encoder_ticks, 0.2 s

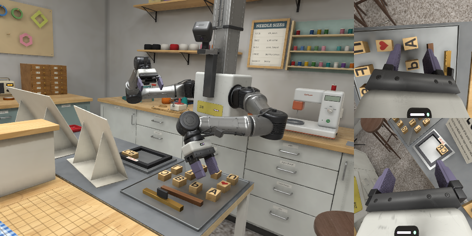R joints 77 32 -48 113 -83 76 2, 471 -36 307, 11 77 -63, 98 -21 -8, 94. L joints 77 53 -78 84 -131 109 116, 576 489 83, -3 61 -79, 100 4 0, 53. Torso joints 272. Base. Camera 1122 1004 409, -61 -77 -20, -79 61 6
2928,2416,1507,3331,1105,2913,2075,94,2926,2656,1157,3003,557,3293,3368,53,272,0,0,2048

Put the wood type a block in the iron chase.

2925,2417,1507,3333,1104,2911,2074,94,2971,2635,1049,2911,591,3317,3481,53,274,0,0,2048
